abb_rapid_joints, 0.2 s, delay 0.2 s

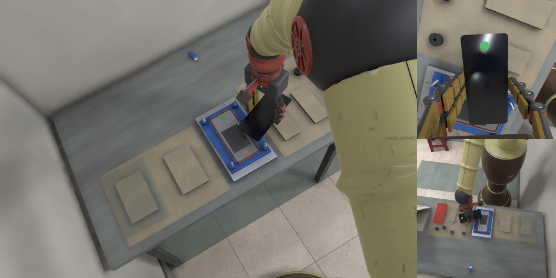R joints 46 31 29 84 0 36 49, 454 -437 89, 0 0 -100, -100 9 0, 70. Torso joints 330. Base. Camera 236 -27 900, 33 -29 -90, -82 -55 -13
MoveAbsJ [45.9,30.5,29.5,83.9,0.0,36.1,49.5], vmax, fine, tool0;
g_MoveTo 69.9;
Set_torso [330.0];
Set_base [0.0,0.0,0.0];

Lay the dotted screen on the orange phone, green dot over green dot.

MoveAbsJ [40.6,29.3,30.4,85.3,-0.1,35.0,10.4], vmax, fine, tool0;
g_MoveTo 61.6;
